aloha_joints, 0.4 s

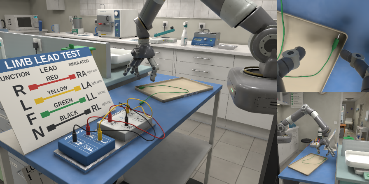R joints 7 47 -38 90 12 69 -47, 544 -319 80, -8 5 -100, 89 -45 -9, 70, tips 0 -47 175, 30 124 157, 0 46 177, -30 125 157. Torso joints 791. Base. Camera 299 857 409, 22 -92 -33, -97 -24 1
[0.129, 0.820, -0.657, 1.577, 0.206, 1.211, -0.815, 0.46, 0.000, -0.047, 0.175, 0.030, 0.124, 0.157, 0.000, 0.046, 0.177, -0.030, 0.125, 0.157, 0.791, 0.000, 0.000, 0.000]

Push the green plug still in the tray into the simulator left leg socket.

[0.102, 0.843, -0.699, 1.582, 0.255, 1.239, -0.628, 0.46, 0.000, -0.048, 0.175, 0.030, 0.125, 0.157, 0.000, 0.046, 0.177, -0.030, 0.125, 0.157, 0.791, 0.000, 0.000, 0.000]
